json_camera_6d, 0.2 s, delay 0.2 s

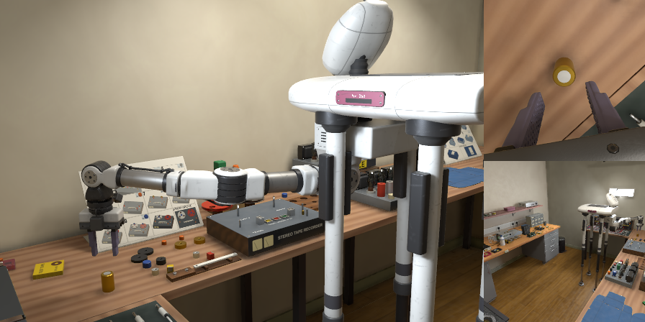R -386 254 1228, 3 98 21, 100 -2 -6, 48. Base. Camera 610, -3 -98 -21
{"arm": {"position": [-0.386, 0.254, 1.228], "rotation": [0.051, -0.207, 0.977, 0.998, -0.018, -0.056], "gripper": 0.048}, "base": [0.000, 0.000, 0.000]}

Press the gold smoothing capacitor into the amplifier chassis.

{"arm": {"position": [-0.385, 0.291, 1.235], "rotation": [0.051, -0.207, 0.977, 0.998, -0.018, -0.056], "gripper": 0.048}, "base": [0.000, 0.000, 0.000]}
